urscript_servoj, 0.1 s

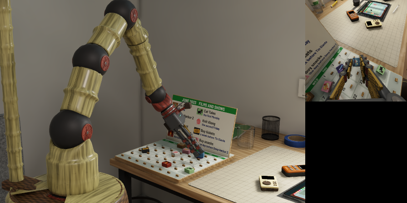R joints -5 32 13 104 -66 42 -49, 643 -112 78, 20 -59 -78, -94 -33 0, 25. Torso joints 116. Base. Camera -1053 -1012 785, 81 53 -26, 55 -84 -1
servoj([-0.0934, 0.5535, 0.2198, 1.8218, -1.1470, 0.7332, -0.8509])
rq_move(207)
set_torso([0.116])
set_base([0.000, 0.000, 0.0000])

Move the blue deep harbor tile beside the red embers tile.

servoj([-0.0870, 0.4868, 0.2504, 1.8884, -1.2807, 0.6383, -0.8588])
rq_move(224)
set_base([0.000, 0.000, 0.0001])
